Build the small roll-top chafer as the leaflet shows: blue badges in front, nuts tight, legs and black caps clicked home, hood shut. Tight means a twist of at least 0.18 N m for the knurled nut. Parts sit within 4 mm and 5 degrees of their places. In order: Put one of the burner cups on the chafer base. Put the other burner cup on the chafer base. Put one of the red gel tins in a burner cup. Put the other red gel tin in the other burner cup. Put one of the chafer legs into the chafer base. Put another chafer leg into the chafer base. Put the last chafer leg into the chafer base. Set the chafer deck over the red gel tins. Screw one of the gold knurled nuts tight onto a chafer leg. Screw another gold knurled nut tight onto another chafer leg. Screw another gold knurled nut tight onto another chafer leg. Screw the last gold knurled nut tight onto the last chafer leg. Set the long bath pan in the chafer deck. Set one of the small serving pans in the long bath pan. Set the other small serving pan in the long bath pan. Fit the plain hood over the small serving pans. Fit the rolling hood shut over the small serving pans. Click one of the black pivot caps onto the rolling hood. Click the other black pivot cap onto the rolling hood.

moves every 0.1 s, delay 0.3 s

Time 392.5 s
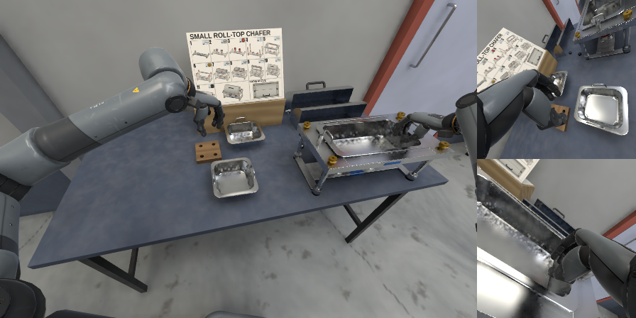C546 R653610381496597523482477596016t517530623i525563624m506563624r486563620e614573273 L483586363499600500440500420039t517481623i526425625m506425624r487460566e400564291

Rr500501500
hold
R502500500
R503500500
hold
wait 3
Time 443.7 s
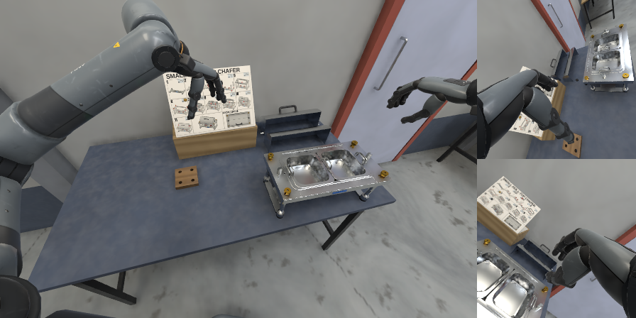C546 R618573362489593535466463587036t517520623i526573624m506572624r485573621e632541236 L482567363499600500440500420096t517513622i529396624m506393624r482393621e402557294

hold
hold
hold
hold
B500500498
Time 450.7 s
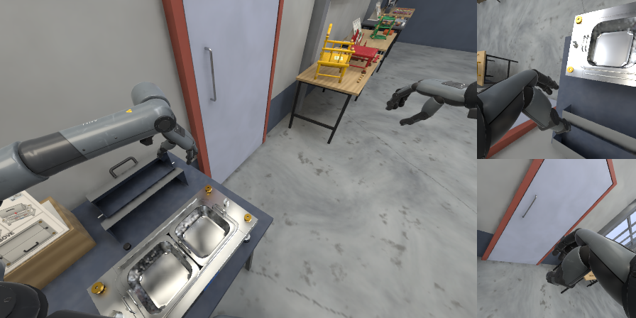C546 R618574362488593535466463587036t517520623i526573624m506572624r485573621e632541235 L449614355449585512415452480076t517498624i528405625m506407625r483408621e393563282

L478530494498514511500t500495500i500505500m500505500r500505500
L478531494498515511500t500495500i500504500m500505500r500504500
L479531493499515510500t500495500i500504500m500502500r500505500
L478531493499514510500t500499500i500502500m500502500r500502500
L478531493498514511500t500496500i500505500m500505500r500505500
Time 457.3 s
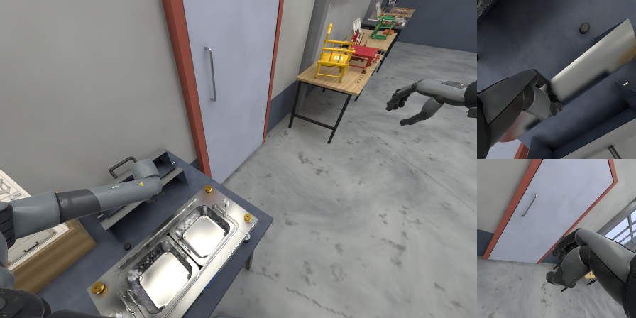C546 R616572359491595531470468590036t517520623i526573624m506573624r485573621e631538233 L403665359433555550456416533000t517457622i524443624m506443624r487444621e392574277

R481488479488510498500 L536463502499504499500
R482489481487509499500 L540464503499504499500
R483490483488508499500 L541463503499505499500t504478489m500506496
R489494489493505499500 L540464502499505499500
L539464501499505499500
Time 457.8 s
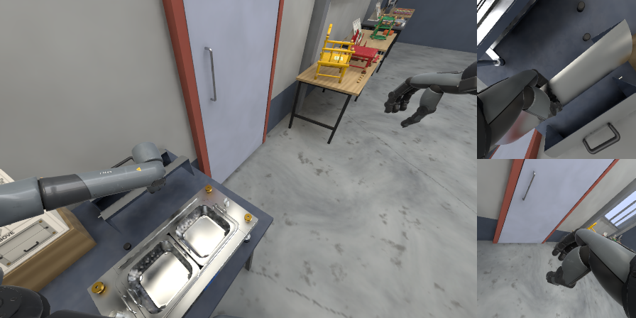C546 R605566347499600509488491599036t517520623i526573624m506573624r485573621e631534232 L416645360437556554457417537000t517457622i524443624m506443624r487444621e391567279

L539463501499505499500
L541463501499505499500
R501500500 L540464502499505499500
L540465502499505499500
L539465502499504499500e519493520
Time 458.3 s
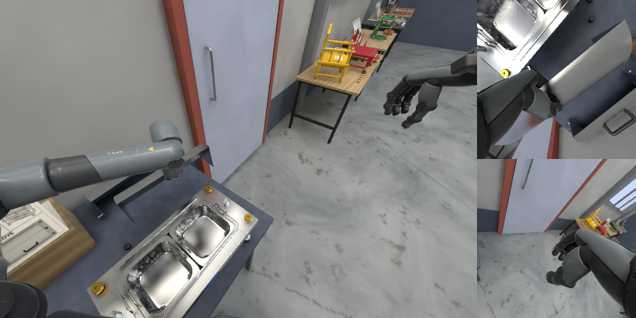C546 R601563343500600500494500600036t517520623i526573624m506573624r485573621e631534234 L436627361443558558460419542000t517457622i524443624m506443623r487444621e395565285

L539464501499504499500e521490521
L539464501499505499500
L539464501499505499500
L539464501499505499500
L538465501499505499500
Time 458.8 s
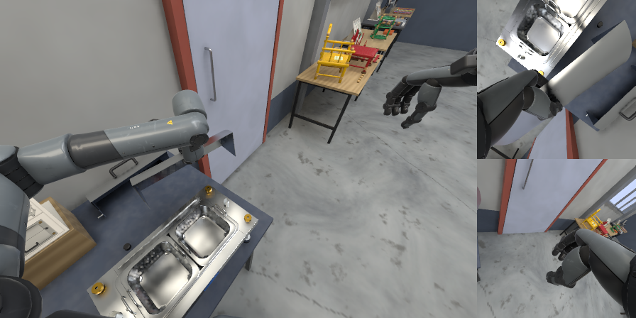C546 R601564343500600500494500600036t517520623i526573624m506573624r485573621e631534234 L461606362451561562463421548000t517457622i524443624m506443623r487444621e407561298

L534469500499505499500t503478490i499516493m500506498e522479514
L527475500499504499500e517477510
L515485500e511487506
hold
hold
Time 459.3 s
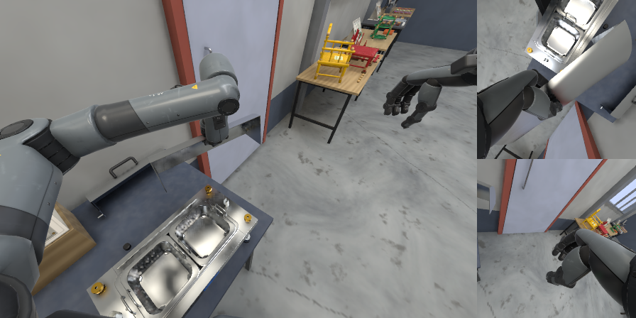C546 R601564343500600500494500600036t517520623i526573624m506573624r485573621e631534234 L481589363458563565466423554000t517457622i524443624m506443623r487444621e420553306

hold
hold
hold
B500500503
B500500510
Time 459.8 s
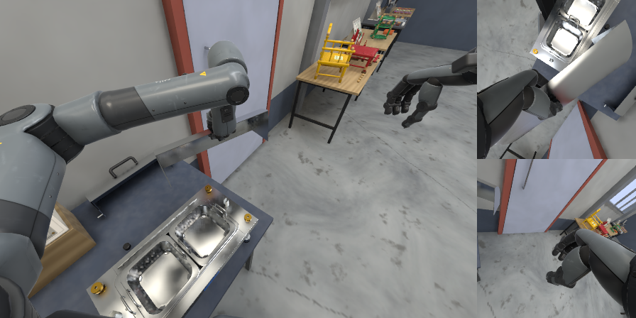C546 R601563343500600500494500600036t517520623i526573624m506573624r485573621e631534234 L483586363459564565466423554000t517457622i524443624m506443624r487444621e421551307

B500500522
R498499500 B500500534
L497499500 B500500545
R497499501 B500500553
L498499499 B500500561
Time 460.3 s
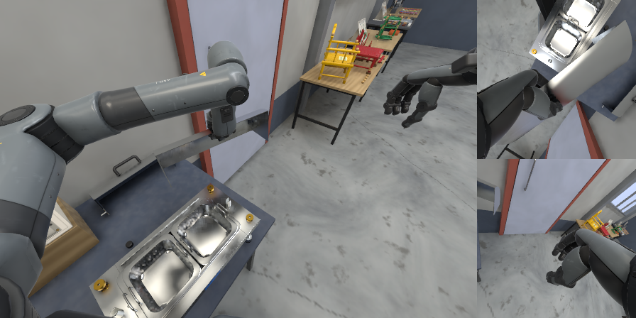C546 R601563343500600500494500600036t517520623i526573624m506573624r485573621e630534236 L483586363459564565466423554000t517457622i524443624m506443624r487444621e419551306

B500500566
R499499499 L499498498 B500500572
B500500576
B500500578
B500500577
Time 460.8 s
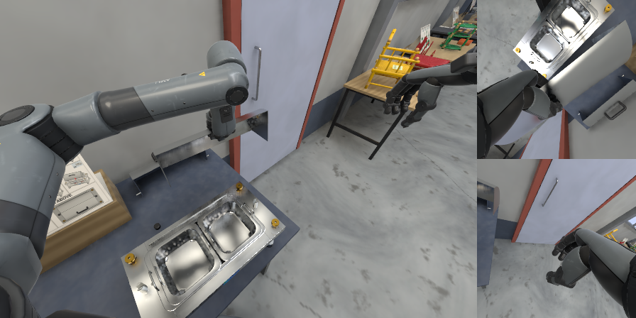C546 R601563343500600500494500600036t517520623i526573624m506573624r485573621e630534238 L483586363459564565466423554000t517457622i524443624m506443624r487444621e418551304

B500500576
B500500573
B500500568
B500500561
B500500553
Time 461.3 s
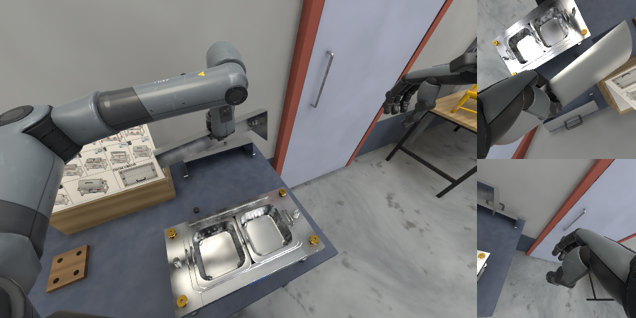C546 R601563343500600500494500600036t517520623i526573624m506573624r485573621e630534238 L483586363459564565466423554000t517457622i524443624m506443624r487444621e418551304

R501500498 B500500544
L502499499 B500500534
R502500498 B500500523
B500500512
R503500498 L503498499 B497500500
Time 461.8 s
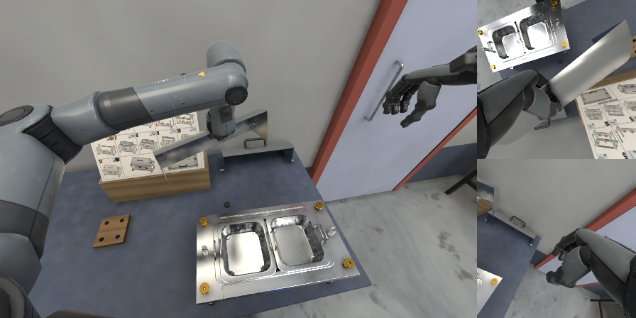C546 R601563343500600500494500600036t517520623i526573624m506573624r485573621e631534235 L483586363459564565466423554000t517457622i524443624m506443624r487444621e420551306

Lt503479490m500507496 B488500487
R501499497 B476501473
R501497493 B464501461
L502494490 B454502452
R501496489 L502494490 B446503444
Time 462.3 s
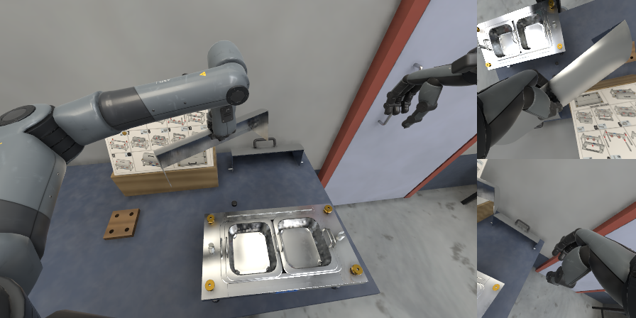C546 R601564342500600500494500600036t517520623i526573624m506573624r485573621e631534232 L483587363459564565466423555000t517457622i524443624m506443623r487444621e422551305

R500497492501501500500 B441504438
B438504437
B439504439
B441503442
B447503448
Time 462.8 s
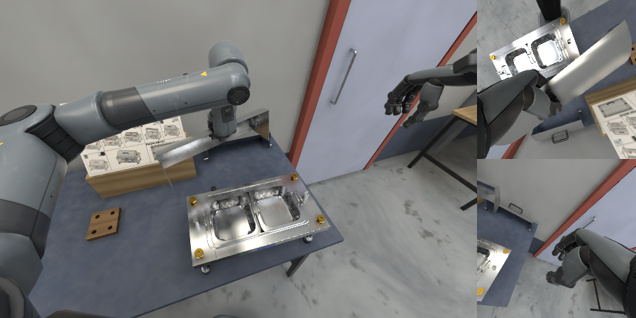C546 R601563342500600500494500600036t517520623i526573624m506573624r485573621e630534227 L483586363459564565466423554000t517457622i524443624m506444623r487444621e423551306

Li499517492m500506497 B456502456
B465501466
R498501505 B477501478
L497502505 B490500490
R498502507499499500500
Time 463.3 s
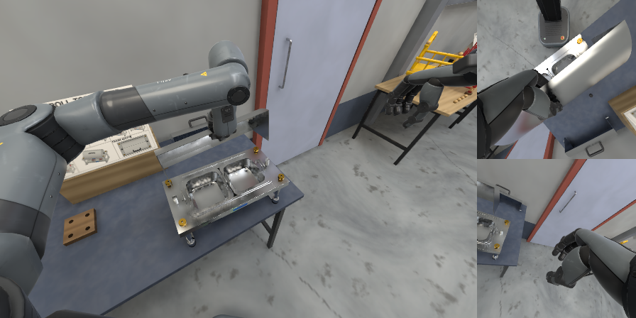C545 R601563343500600501494499600036t517520623i526573624m506573624r485573621e630534232 L483586363459564565466423554000t517458622i524444624m506444623r487444621e422551308

hold
hold
hold
hold
L497505505 B500500500
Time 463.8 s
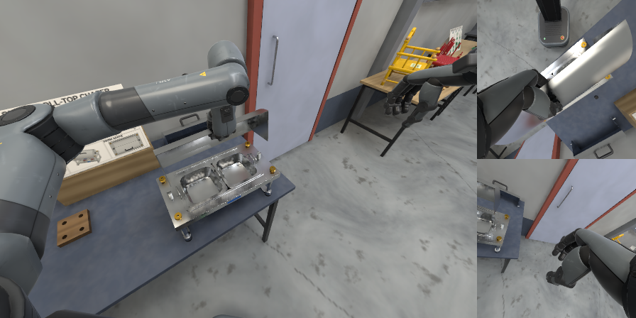C546 R601564342500600500494500600036t517520623i526573624m506573624r485573621e631534233 L483587363459564565466423554000t517458622i524444624m506444623r487444621e422551306

L492514517500501501500
L487522525500501502500
L487524528500501503500
L488525526
L490526522500501502500
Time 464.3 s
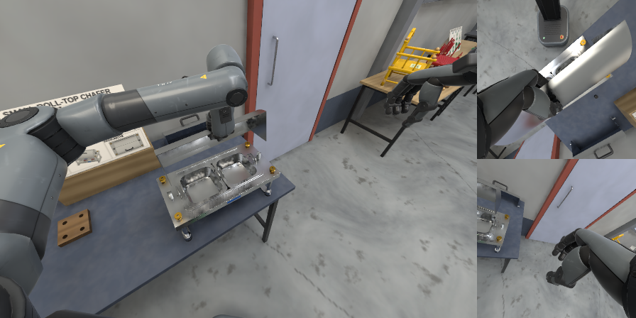C546 R601563343500600500494500600036t517520623i526573624m506573624r485573621e631534234 L481591368459564565467423555000t517458622i524444624m506444623r487444621e422553308

L494525512
L498521504
L499513500
L500505500
hold
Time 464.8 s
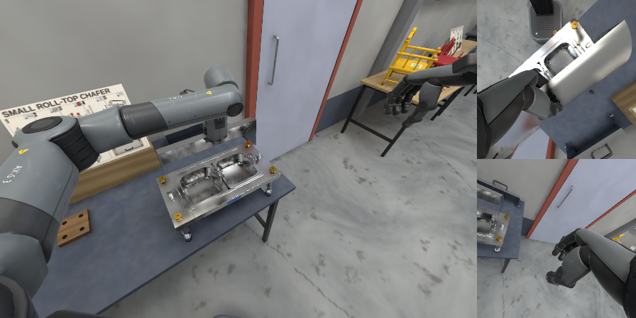C546 R601563343500600500494500600036t517520623i526573624m506573624r485573621e631534234 L476604379457563565470422556000t517458622i524444624m506444623r487444621e425558308

hold
hold
hold
hold
L499498498
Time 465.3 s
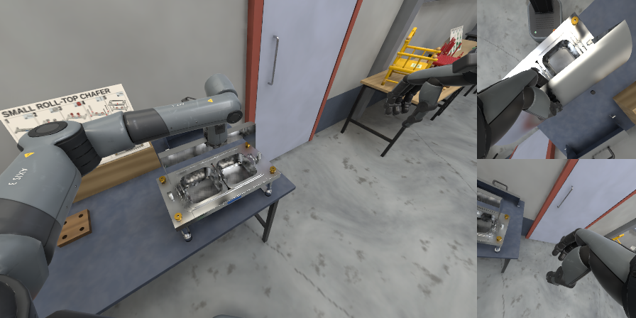C546 R601563343500600500494500600036t517520623i526573624m506573624r485573621e631534234 L475608380457563565470422555000t517458622i524444624m506444623r487444621e425560308

hold
hold
L500498499
hold
L501500500
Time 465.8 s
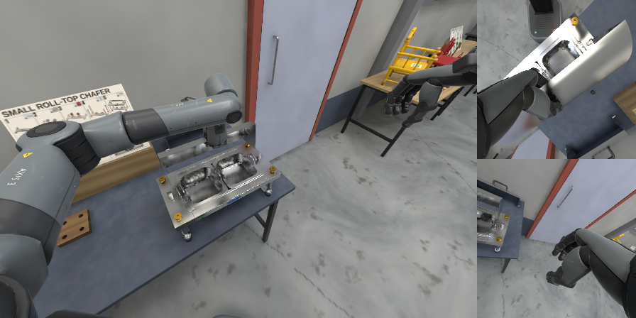C546 R601563343500600500494500600036t517520623i526573624m506573624r485573621e631534234 L475608379457563565470422555000t517458622i524444624m506444623r487444621e424559308

L502506499t504480491
L504512498500500499500
L504515498
L502515499
L500513500
L500511499
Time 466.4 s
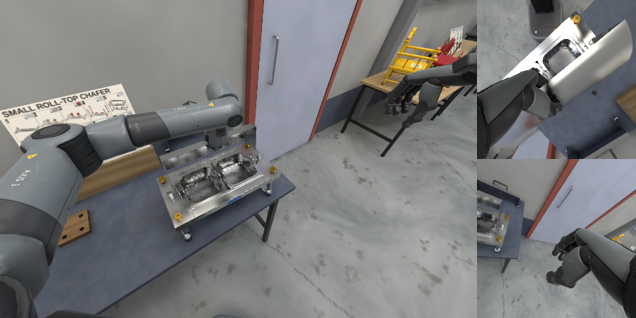C546 R601563343500600500494500600036t517520623i526573624m506573624r485573621e631534234 L477613379458563565470423555000t517458622i524444624m506444623r487445621e425562308

L500507499
L500502499
hold
hold
L500503500
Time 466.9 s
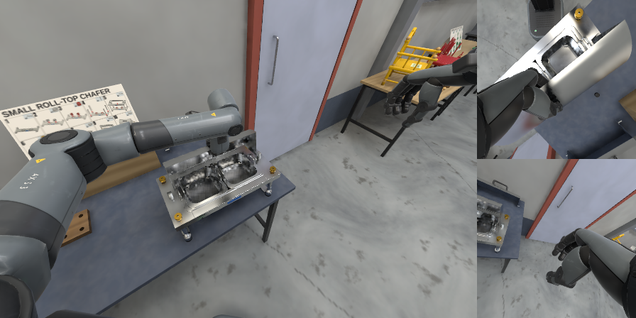C546 R601563343500600500494500600036t517520623i526573624m506573624r485573621e631534234 L476618379458563565470423555000t517458622i524444624m506444623r487445621e426564307

L500507501
L500509501
L499507502
L498503503
L498500503
L499500500502500501500
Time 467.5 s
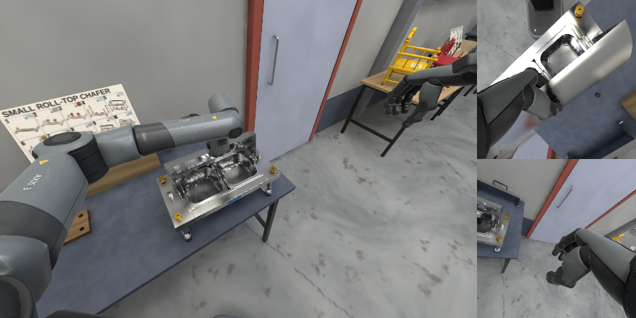C546 R601563343500600500494500600036t517520623i526573624m506573624r485573621e631534234 L476622380458563565470423556000t517458622i524444624m506444623r487445621e426566307

L501500498504500502500
L502501496505500503500
L503501494505500503500
L504501493505500503500
L503501494504500503500t502485494i499513495m500505498r500503499
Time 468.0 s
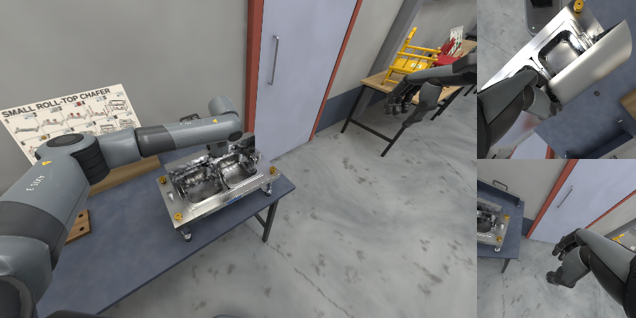C546 R601563343500600500494500600036t517520623i526573624m506573624r485573621e631534234 L476623381456560567471420553000t517458622i524444624m506444623r487445621e426566307

L502501496t501495498i500505498m500502499r500501500
L501500498501500500500t500501500i500499500m500499500r500499500
Lt500501500i500499500m500499500r500499500
Lt500502500i500499500m500498500r500498500
Lt500502500i500499500m500498500r500498499
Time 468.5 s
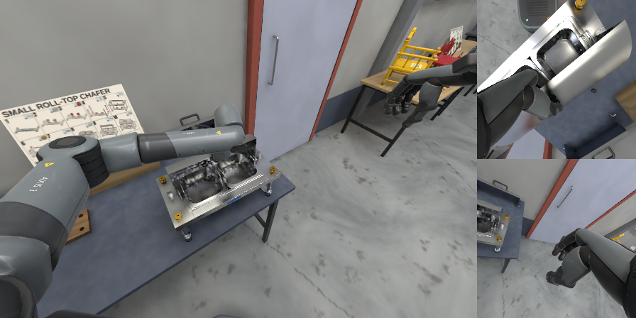C546 R601563343500600500494500600036t517520623i526573624m506573624r485573621e631534234 L477624379454553571475416547000t517459623i524443624m506443623r487444621e426567307

Lt500503500i500498499m500498499r500498499
Lr500498499
Lm500499499
hold
Lt500505500i500497500m500497501r500496501
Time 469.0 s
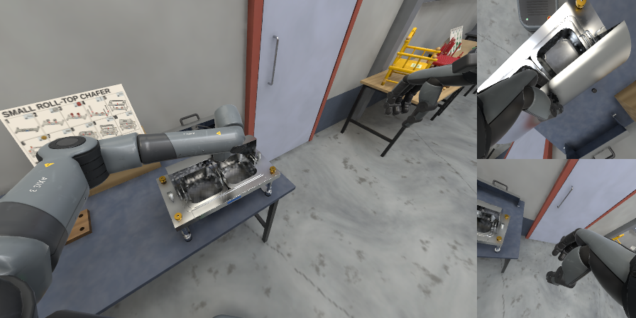C546 R601563343500600500494500600036t517520623i526573624m506573624r485573621e631534234 L477624379454553571475415547006t517462623i525439624m506439623r486440620e426567307

Lt500512500i501490500m500490501r499491501
Lt500513501i501491501r499491501
Li500495501m500495501
hold
Lt500502500
hold
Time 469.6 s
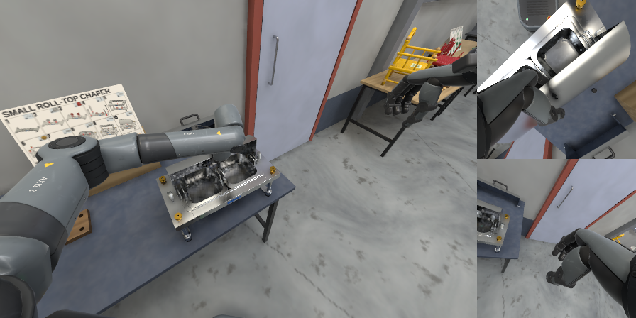C546 R601563343500600500494500600036t517520623i526573624m506573624r485573621e631534234 L477624379454553571475415547025t517472623i526430624m506431624r486432621e426567307

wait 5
L499500501
hold
L500500500
hold
hold
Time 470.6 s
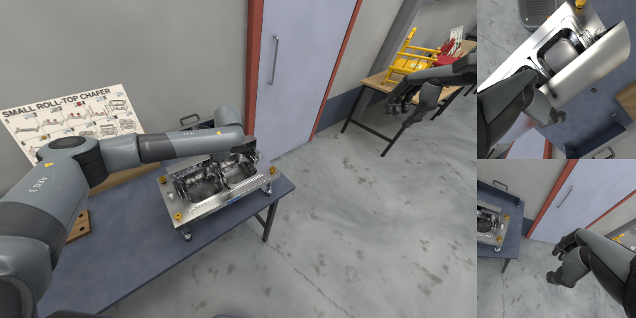C546 R601563343500600500494500600036t517520623i526573624m506573624r485573621e631534234 L477624379454553571475415547030t517477623i526430625m506430625r485430621e426567307

Le499488502
Le502476506
Le503471506
L499500500e504470505
Le505469504
Re500501500 L499499500e508469503
L499499500e509470502
